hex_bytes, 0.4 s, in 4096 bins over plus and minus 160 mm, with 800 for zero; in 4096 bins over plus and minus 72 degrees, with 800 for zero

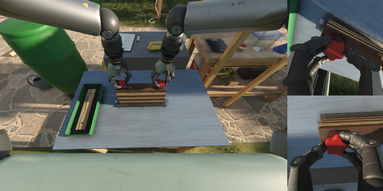R 98 450 391, -4 100 -2, -100 -5 -6, 37, tips 0 -24 144, 23 18 144, 0 30 147, -23 17 144. L -123 450 387, -3 100 1, 92 2 40, 37, tips 0 25 145, 23 -16 144, 0 -30 146, -23 -17 144. Base. Head 0 56. Camera 655, 0 83 56, 100 0 0

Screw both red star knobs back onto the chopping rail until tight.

8027FA7DB7F87FA8CDD2E8008008008008008008008008008008008008068097DB7F880D8C9D40800800800800800800800800800800800800800800800800800
